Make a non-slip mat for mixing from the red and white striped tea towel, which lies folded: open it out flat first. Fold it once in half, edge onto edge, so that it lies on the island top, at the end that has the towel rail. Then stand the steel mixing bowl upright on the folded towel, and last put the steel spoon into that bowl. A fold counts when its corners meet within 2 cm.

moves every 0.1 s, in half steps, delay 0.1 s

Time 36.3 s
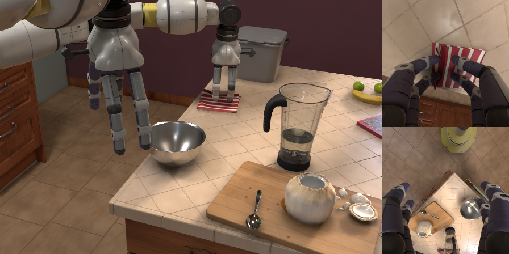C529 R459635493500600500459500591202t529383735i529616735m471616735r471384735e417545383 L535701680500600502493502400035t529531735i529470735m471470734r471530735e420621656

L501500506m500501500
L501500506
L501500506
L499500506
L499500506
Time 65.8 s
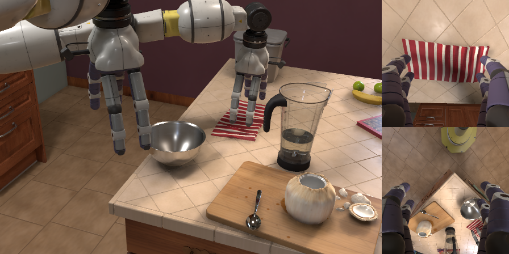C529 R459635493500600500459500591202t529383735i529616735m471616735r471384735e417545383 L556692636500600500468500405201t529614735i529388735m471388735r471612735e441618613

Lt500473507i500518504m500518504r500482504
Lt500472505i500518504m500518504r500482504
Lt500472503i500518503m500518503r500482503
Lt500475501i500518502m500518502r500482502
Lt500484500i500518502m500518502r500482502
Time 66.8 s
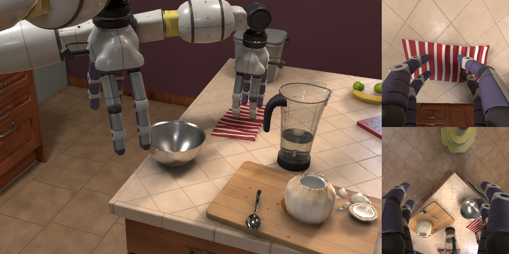C529 R459635493500600500459500591202t529383735i529616735m471616735r471384735e417545383 L556692636500600500467500405079t529547744i529442743m471442743r471558743e441618613

L501500498500494500500t500491493i500518492m500518492r500482492
L501500494500488500500t500499494i500506493m500506493r500494493
L501500485500480500500m500495498
L500500484500470500500t500503499
L499500480500464500500i500499500
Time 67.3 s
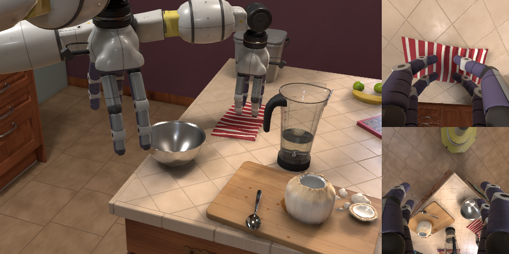C529 R459635493500600500459500591202t529383735i529616735m471616735r471384735e417545383 L556693635500600501476500403046t529536734i529464734m471464735r471536734e441618614

L499498478500462500500
L499498478500464500500
L501500477498464499500
L500500475498464499500
L499500478498462500500
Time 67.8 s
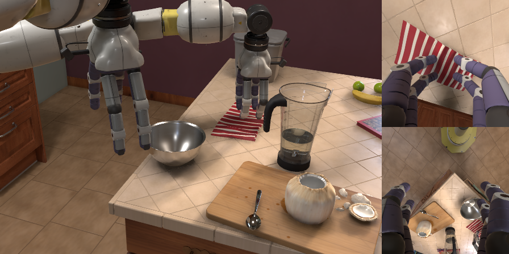C529 R459635493500600500459500591202t529383735i529616735m471616735r471384735e417545383 L556692629500600501512501401048t529536734i529463734m471464735r471537734e439617618

L499500478498464500500
L501502477498464500500
L499500480498464500500
L499500478498462500500
L499500478500464500500
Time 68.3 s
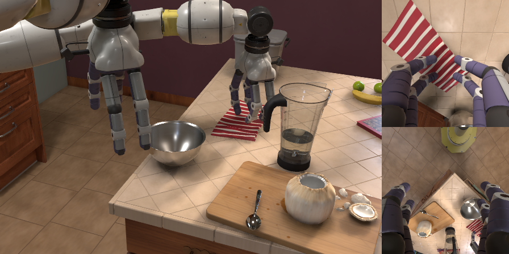C529 R459635493500600500459500591202t529383735i529616735m471616735r471384735e417545383 L556692622499600501546501411047t529536734i529463734m471464735r471537734e439616618

L500500475500464500500
L501500477500464500500
L499500478498464500500
L499500478498464500500
L499502478500464500500
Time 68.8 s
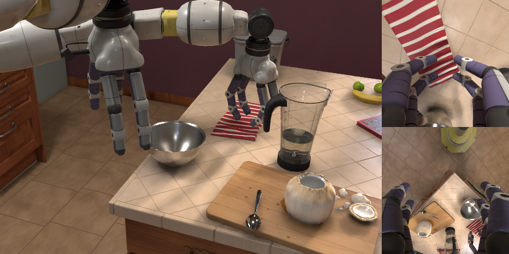C529 R459635493500600500459500591202t529383735i529616735m471616735r471384735e417545383 L556692616499600500577501436047t529536734i529463734m471464735r471537734e439616618

L500506475500464500500
L501514477498464500500
L500516482498472500500
L501516485500480500500
L500508492500490498500
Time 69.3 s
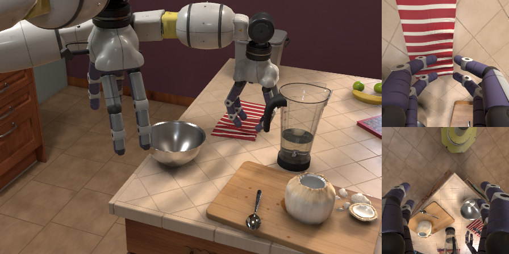C529 R459635493500600500459500591202t529383735i529616735m471616735r471384735e417545383 L556695610499600500593501462047t529536734i529463734m471464735r471537734e440617618

hold
hold
hold
L504504507
L509508518
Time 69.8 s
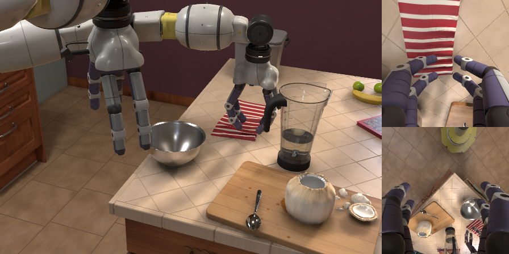C529 R459635493500600500459500591202t529383735i529616735m471616735r471384735e417545383 L556696609500600500594500466047t529536734i529463734m471464735r471537734e439617619

L513512530
L516516533500500498500
L514520525
L509520518
L506516507
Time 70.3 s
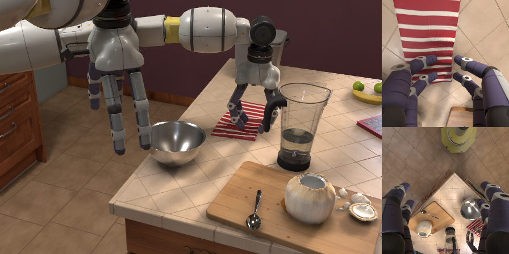C529 R459635493500600500459500591202t529383735i529616735m471616735r471384735e417545383 L559700616500600498594499466047t529536734i529463734m471464735r471537734e442621611

L503510503
hold
hold
hold
L500502502500500498500t500496500i500504500m500505500r500496500
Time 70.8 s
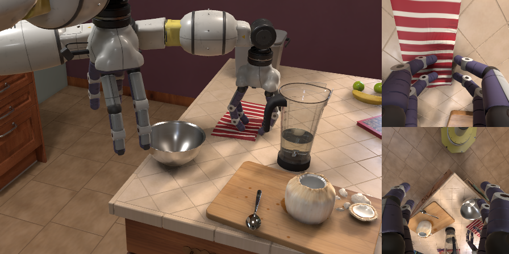C529 R459635493500600500459500591202t529383735i529616735m471616735r471384735e417545383 L560701617500600499594500466047t529536734i529464734m471464735r471537734e442622611

L497502503499500496500
L495502503t500496500i500504500m500505500r500496500
L494502501t500496500i500504500m500505500r500496500
L494502501t500496500i500504500m500504500r500496500
L492502502t500496500i500504500m500504500r500496500e490488525
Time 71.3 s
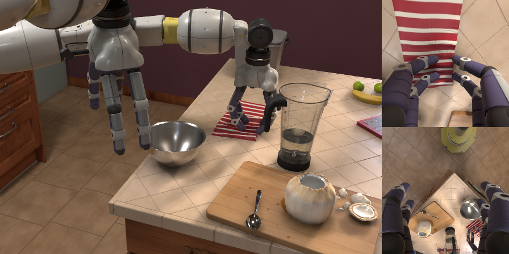C529 R459635493500600500459500591202t529383735i529616735m471616735r471384735e417545383 L559701617502600500594498466038t529531734i529468734m471470734r471533734e440621619

L493502504t500496500i500504500m500504500r500496500e489490523
L495502503t500496501i500503501m500503501r500496501
L495502503t500496501i500503501m500503501r500496501
L494502501t500495500i500504500m500504500r500495500
L494502501t500494499i500504500m500504500r500494499
